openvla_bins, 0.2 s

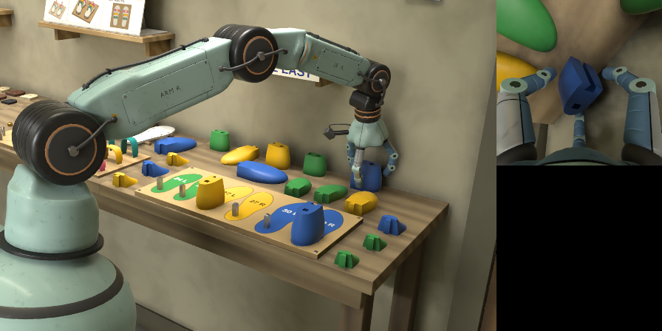R 289 17 1436, 9 86 51, 51 -48 71, 78, tips 0 -47 147, 41 24 147, -40 24 147. Base. Camera 552, 3 -94 -35

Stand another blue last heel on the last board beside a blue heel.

128 131 129 128 128 128 141 128 128 128 128 128 128 128 128 128 128 128 128
